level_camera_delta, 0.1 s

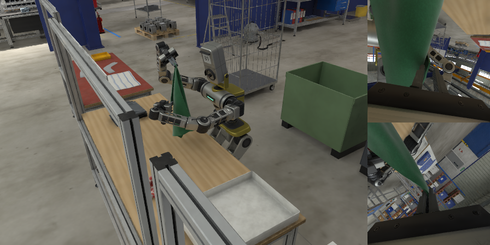R -86 589 1679, 44 31 -84, 84 -47 26, 3. L -142 838 1666, 38 14 91, -92 0 38, 22. Base. Camera 1977, -3 51 86, 100 6 0

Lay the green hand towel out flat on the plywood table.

R500500500500500500499 L501500503 B500500500
